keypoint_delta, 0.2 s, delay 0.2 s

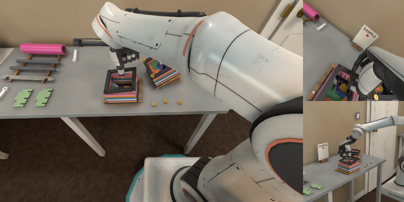R -127 449 490, -3 100 -3, -3 3 100, 0, tips 25 51 156, 27 81 158, 9 64 89, -14 61 80, -31 59 72. Base. Head 0 54. Camera 1329, 0 81 58, 100 0 0

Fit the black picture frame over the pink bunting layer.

R498502504501500495500500504t504522488i502479487m500500501r500500500l501500500 B500500500
